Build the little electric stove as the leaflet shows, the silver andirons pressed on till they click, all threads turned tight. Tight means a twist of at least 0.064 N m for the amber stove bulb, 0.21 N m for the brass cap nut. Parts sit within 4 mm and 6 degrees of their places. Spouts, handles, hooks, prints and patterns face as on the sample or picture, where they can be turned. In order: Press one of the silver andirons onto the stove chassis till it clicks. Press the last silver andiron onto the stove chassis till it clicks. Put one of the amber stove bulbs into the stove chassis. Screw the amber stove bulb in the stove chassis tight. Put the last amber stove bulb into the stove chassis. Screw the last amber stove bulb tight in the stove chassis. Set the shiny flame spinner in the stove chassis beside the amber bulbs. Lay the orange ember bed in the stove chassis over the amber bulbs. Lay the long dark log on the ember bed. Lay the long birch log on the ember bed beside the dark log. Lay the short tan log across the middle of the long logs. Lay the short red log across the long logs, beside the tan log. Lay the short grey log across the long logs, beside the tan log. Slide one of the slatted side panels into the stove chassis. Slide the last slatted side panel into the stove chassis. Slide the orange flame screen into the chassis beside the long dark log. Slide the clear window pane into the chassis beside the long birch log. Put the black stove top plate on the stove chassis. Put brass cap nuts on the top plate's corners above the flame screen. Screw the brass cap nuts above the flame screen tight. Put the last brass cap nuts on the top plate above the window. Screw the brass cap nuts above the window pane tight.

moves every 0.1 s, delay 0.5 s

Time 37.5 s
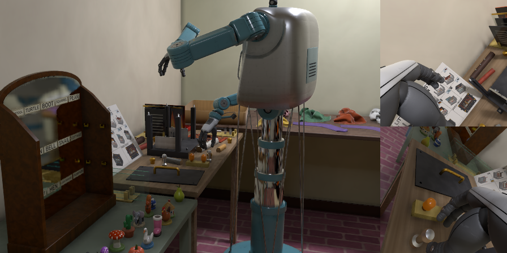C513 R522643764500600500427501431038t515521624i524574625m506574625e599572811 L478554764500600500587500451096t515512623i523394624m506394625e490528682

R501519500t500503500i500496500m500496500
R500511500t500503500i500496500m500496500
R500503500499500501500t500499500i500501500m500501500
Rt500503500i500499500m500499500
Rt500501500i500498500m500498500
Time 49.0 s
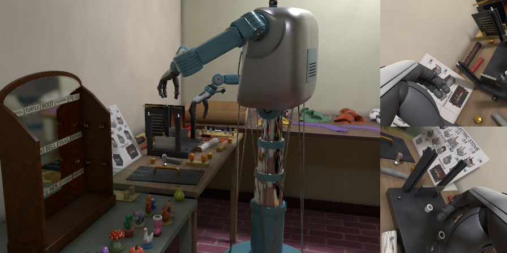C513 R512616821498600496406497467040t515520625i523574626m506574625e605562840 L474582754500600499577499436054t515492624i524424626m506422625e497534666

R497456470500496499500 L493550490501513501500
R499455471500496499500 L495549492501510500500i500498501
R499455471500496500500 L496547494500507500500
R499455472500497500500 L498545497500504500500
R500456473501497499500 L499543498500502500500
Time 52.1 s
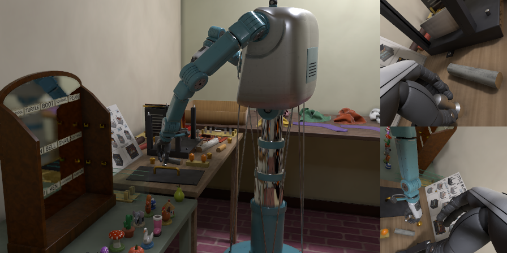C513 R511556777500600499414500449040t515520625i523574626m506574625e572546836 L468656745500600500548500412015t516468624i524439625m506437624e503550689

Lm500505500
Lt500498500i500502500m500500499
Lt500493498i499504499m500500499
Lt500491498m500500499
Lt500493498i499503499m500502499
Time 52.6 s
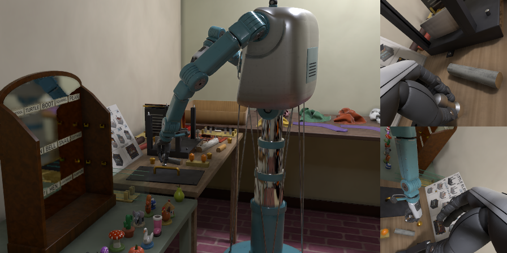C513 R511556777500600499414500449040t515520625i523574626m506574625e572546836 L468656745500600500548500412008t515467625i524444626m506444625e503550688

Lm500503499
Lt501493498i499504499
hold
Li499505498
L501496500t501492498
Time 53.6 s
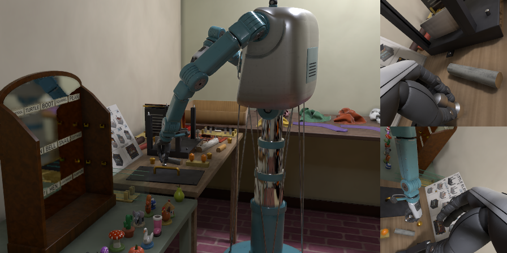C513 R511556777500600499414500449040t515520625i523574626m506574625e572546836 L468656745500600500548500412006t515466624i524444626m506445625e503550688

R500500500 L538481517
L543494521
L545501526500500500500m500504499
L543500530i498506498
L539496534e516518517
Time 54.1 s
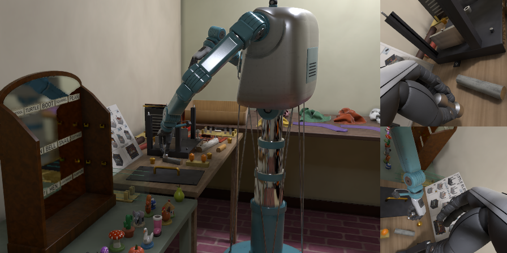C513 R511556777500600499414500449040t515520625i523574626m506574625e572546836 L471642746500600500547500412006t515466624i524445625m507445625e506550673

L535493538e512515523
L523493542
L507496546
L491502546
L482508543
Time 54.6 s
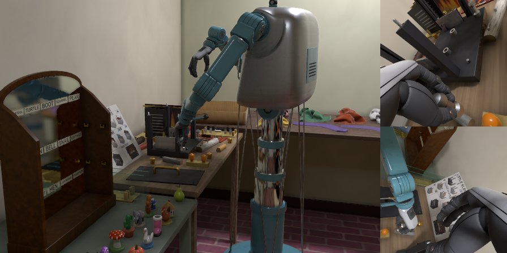C513 R511556777500600499414500449040t515520625i523574626m506574625e572546836 L492638758500600500548500412006t515466624i524445625m506446625e517559672

L482513531
L490517516
L497515504
hold
L500502500
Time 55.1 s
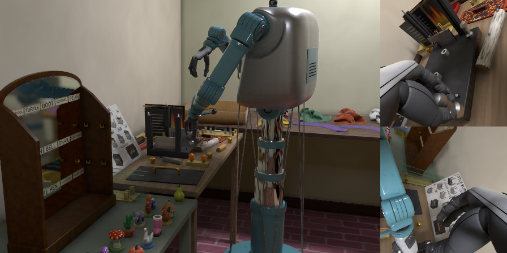C513 R511556777500600499414500449040t515520625i523574626m506574625e572546836 L500636780500600500548500412006t515466624i524444625m506446625e520564690

hold
L500500500
hold
L499501500502500501500
L499504501503500502500
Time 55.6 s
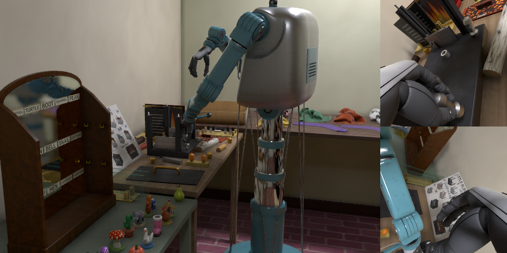C513 R511556777500600499414500449040t515520625i523574626m506574625e572546836 L495642788500600500547500412006t515466624i524444625m506446625e520564702

L499507501
L500508501
L500508500
L501508500
hold
hold
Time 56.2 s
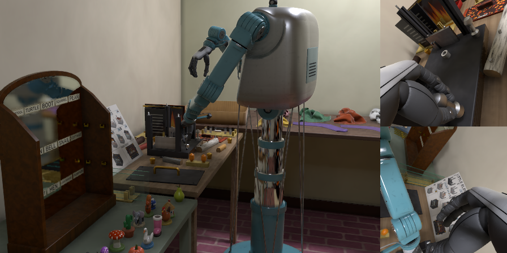C513 R511556777500600499414500449040t515520625i523574626m506574625e572546836 L494643788499600502547503412006t515466624i524444625m506446625e521565702

hold
L499504500t501488497i499507498m500504498
L500507500t501484495i498509497m500506497
L500510499t501483494i498509496
L500513499
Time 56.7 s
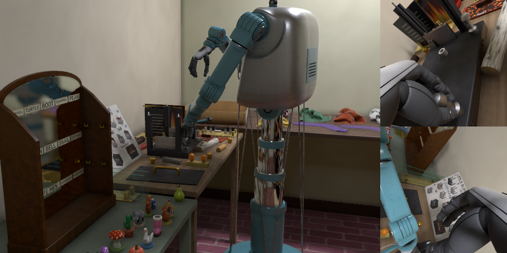C513 R511556777500600499414500449040t515520625i523574626m506574625e572546836 L495647789498600503547503412006t515466624i524444625m506446625e522565704

L500515499t502481493i498508497m499506497
L500516498
L501516497
hold
L501515496499499499500
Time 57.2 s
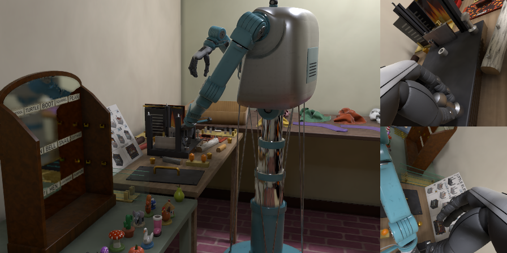C513 R511556777500600499414500449040t515520625i523574626m506574625e572546836 L494648789498600503547504412005t515466624i524446625m507447624e522565705

hold
hold
L501512496t503483495i500503499m500501501
L501508496t503486497i500501500m500500502
L501505496t502489498i500501500m500499503
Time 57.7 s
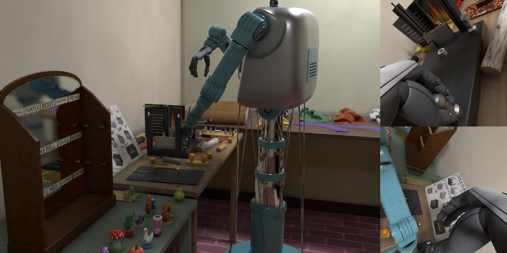C513 R512556776500600499414500449040t515520625i523574626m506574625e572546836 L494648790498600504547505412005t514469624i523449624m506450621e523565706

L501502497t502491498i499500500
L500501498t501492498i500501499m500499501
L500500499t501494499i500501500
L500499499t501495499
L500497499t501496499
Li499502499
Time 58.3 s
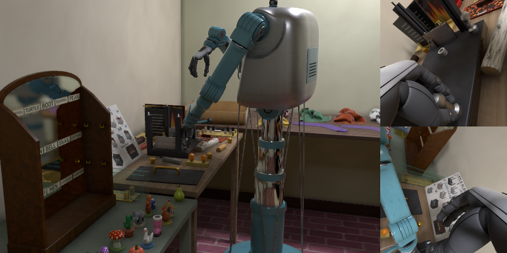C513 R511556777500600499414500449040t515520625i523574626m506574625e572546836 L494648789498600504548504412006t514468624i524447625m506448623e523565705

hold
hold
Lt500499500i500501500m500501500
Lt500501500i500501500m500501500
Li500499500m500499500
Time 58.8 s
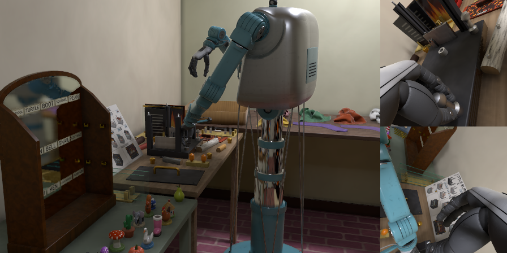C513 R511556777500600499414500449040t515520625i523574626m506574625e572546836 L495647789499600503548503412007t515467624i524445626m506446624e523565704

Lt500502500i500498500m500498500
L500500500t500502500i500497500m500497500
Lt500503500i500497500m500497500
Lt500507500i500490500m500490501
Lt501506500i500490500m500489501
Lt501503500i499493499
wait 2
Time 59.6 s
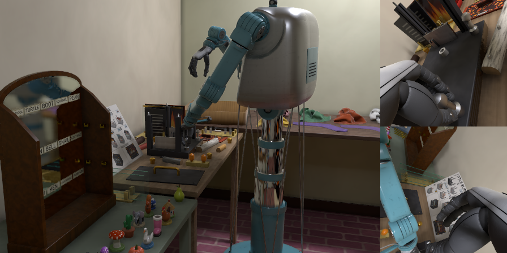C513 R511556777500600499414500449040t515520625i523574626m506574625e572546836 L494647789499600503548504412012t514469625i524441626m506443625e522565704

hold
L500495500t500504500i500496500m501496500
L500486500
L500477499e490496487
L501469499
L508470490498497499500
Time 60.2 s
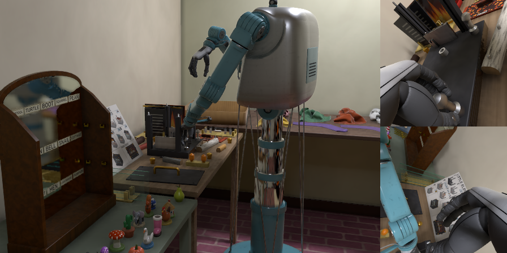C513 R511556777500600499414500449040t515520625i523574626m506574625e572546836 L494647789499600503548503412028t515475624i523432625m506432626e522565704

L520479475495492497500
L529491462493487495500t500502500i500498500m500497500
L531499456492485494500
L521503453492484493500t500502500
L503506451491483493500e504498472
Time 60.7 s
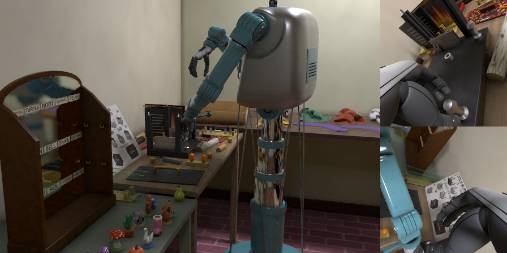C513 R511556777500600499414500449040t515520625i523574626m506574625e572546836 L495638788498600503548504412035t515478624i523428625m507428626e519564699

L488510455490482491500
L478515464490479489500
L481519477492482490500
L489521490496490495500
L496518497
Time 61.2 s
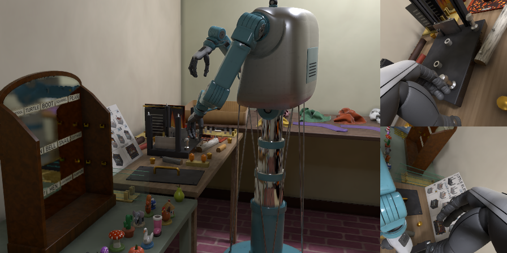C513 R511556777500600499414500449040t515520625i523574626m506574625e572546836 L507633770508599493565490425039t515480624i523426625m507425626e526567683

L499509499499499500500
hold
L500500501500500500500
hold
hold
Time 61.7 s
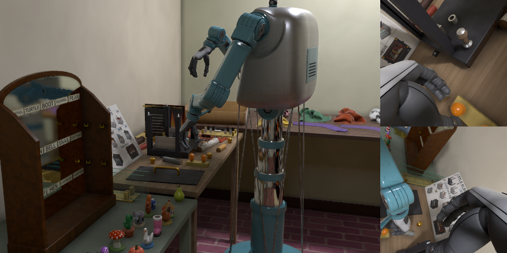C513 R511556777500600499414500449040t515520625i523574626m506574625e572546836 L501641753526595484581470450040t515480624i523426625m507425626e525566680

L500505499
L500510497t500496500i500502500m500504500
L500514497t500497499i500501500m500502499
L500516498t501493499i500503500m500504499
L500516499t500501500i501500500m500501500
L500513499t500498500i500501500m500502500
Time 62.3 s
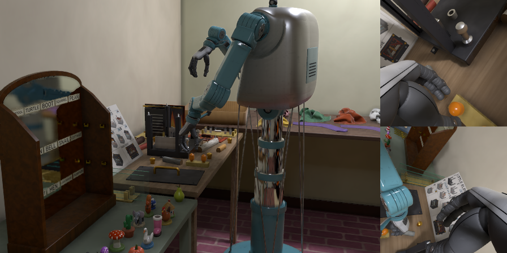C513 R511556777500600499414500449040t515520625i523574626m506574625e572546836 L501643753526595484581469451040t515480624i523426625m507425626e526567681

L501507500t500501500i500502500m500501500
Lt500498500i500502500
L500501500t500501500
Lt500498500m500501500
Lt500500501i500502500m500502500
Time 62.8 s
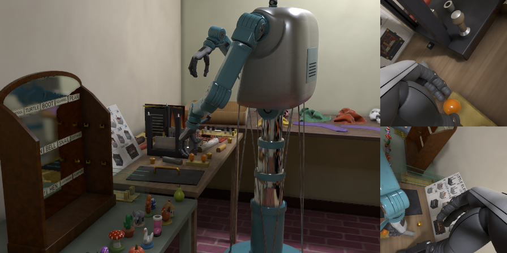C513 R511556777500600499414500449040t515520625i523574626m506574625e572546836 L500650752526595484581469451032t515476624i524428625m507429625e527568683

Lt500497500i500504500m500504500
Lt500496500i500504500m500504500
Lt500495500i500504500m500504500
Li500504500m500504500
Lt500501500i500505500m500505500
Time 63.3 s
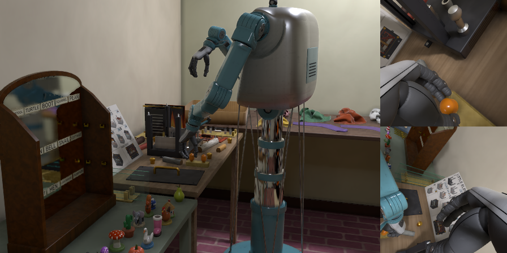C513 R511556777500600499414500449040t515520625i523574626m506574625e572546836 L501652752526595484581469451030t515475624i524430625m507430625e527568684

Li500505500m500499500
Lt500495499i499500500m500501500
Lt501489498i499500499m499502499
hold
Li500504499m500504498
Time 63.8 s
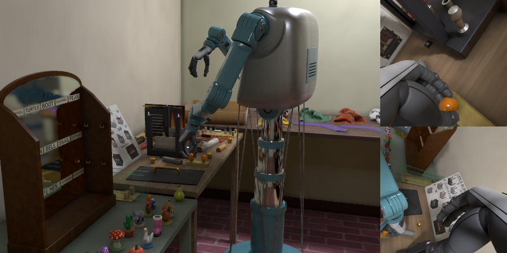C513 R511556777500600499414500449040t515520625i523574626m506574625e572546836 L501652752526595484581469451022t515472625i524435625m507435625e527568684

Lt500494498m500505498
hold
hold
L500491500t500492499
L500481500
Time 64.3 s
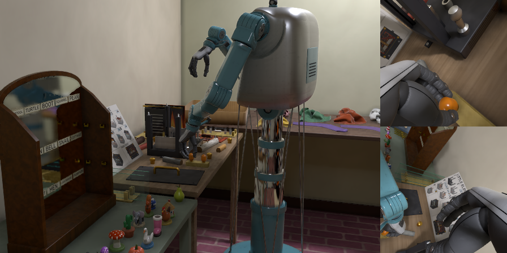C513 R511556777500600499414500449040t515520625i523574626m506574625e572546836 L501652752526595484581469451020t516470624i524435625m506435626e527568684

L500469500
L500460500t501492498i499504499
L500455500t501491497m500505498e488491487
L500454500t501490497i499505498e487490489
L500453501m500506498e487490492
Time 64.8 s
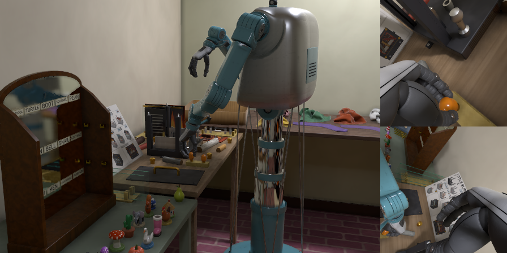C513 R511556777500600499414500449040t515520625i523574626m506574625e572546836 L500650752526595484581469450019t515470624i524436625m506436625e527568683

L499450502
L499448501i499505499
L499446501
L500446502
L499446502
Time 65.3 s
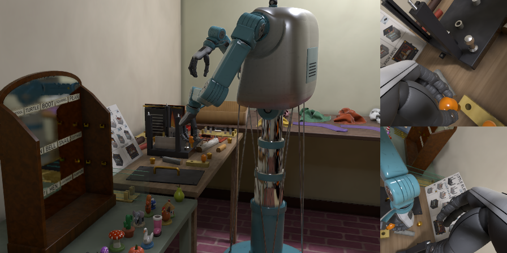C513 R511556777500600499414500449040t515520625i523574626m506574625e572546836 L501628752526595484581470450019t515470624i524436625m506436625e523564676

L499446502
L499446503
L499445504500499500500e475482517
L499445504e467471516
L499446504e463462514
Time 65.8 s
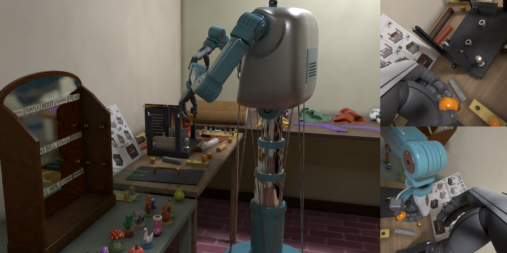C513 R511556777500600499414500449040t515520625i523574626m506574625e572546836 L500601753526595484581470450019t515470624i524436625m507436625e516560676

L498446505e465457515
L498446505500499499500e467452515
L498446506e470447514
L498446507500498499500e475444514
L497446509e481443515
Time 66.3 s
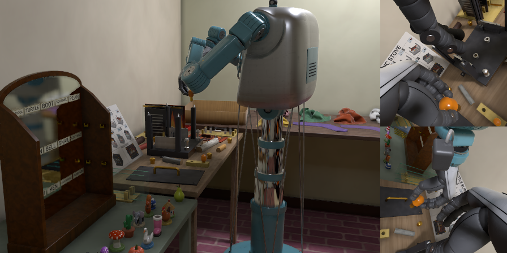C513 R511556777500600499414500449040t515520625i523574626m506574625e572546836 L500572754526595485582470451019t515470624i524436625m507436625e505551683

L497446512500498500500e485443514
L496448515500498500500e490442515
L493452522500497499500e495443516
L491460529500496499500e500446520
Re500500499 L489481539500494500500e504456524
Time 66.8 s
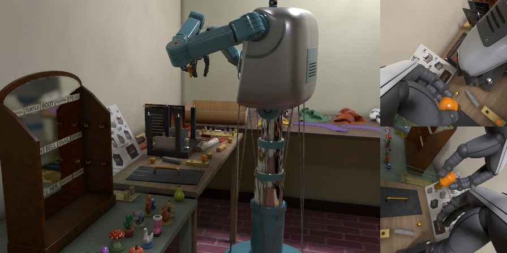C513 R511556777500600499414500449040t515520625i523574626m506574625e572546836 L499544757526595485583470453019t515470624i524436625m507436625e488526690

L486504545500492501500e507467529
L485517548501490501500e509477533
L486520547501487501500e510489536
L491516540501481501500
L498513532501477501500
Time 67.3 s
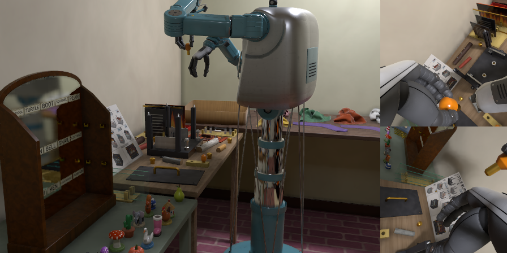C513 R511556777500600499414500449040t515520625i523574626m506574625e572546836 L496520769528595486585469458019t515470624i524436625m507436625e484496698

L506522531501480500500
L510533534501486500500
L511539533501491500500
L509538529500494501500
L506532519500496501500
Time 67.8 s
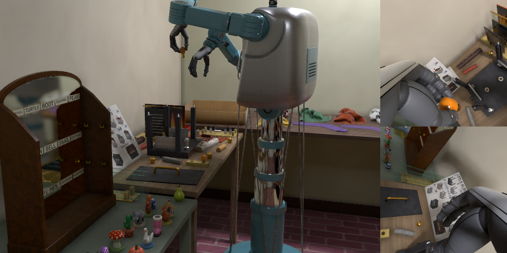C513 R511556777500600499414500449040t515520625i523574626m506574625e572547836 L489527791530595493593469481019t515470624i524436625m507436625e488486716

L504524510t500491498
L502512504501499500500
L500504501
hold
hold
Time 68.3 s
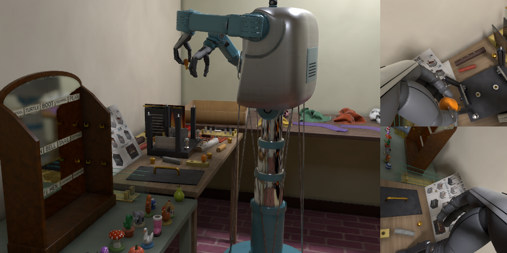C513 R511556777500600499414500449040t515520625i523574626m506574625e572547836 L494544807531595500595469500019t515470624i524436625m507436625e495494733

R500501500 L500501500
R500504500e500502501 L500504500e500505500
R500508500e499506501 L500508500e499513500
R500511500e498511501 L500511500e499520501
R500515500e498515501 L500515500e499524501
R500519500e498519501 L500519500e498527501
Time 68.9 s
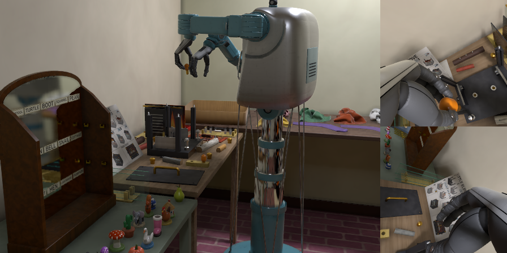C513 R511556777500600499414500449040t515520625i523574626m506574625e572547836 L494549809531595501595469502019t515470624i524437625m507436625e497497736

R500523500e498522501 L500523500e498530501
R500526500e499525501 L500526500e498533501
R499527500e500525501 L499527500e498534501
R500524500e499524501 L499524500e498530502
R500523500e498523501 L500523500e498528502
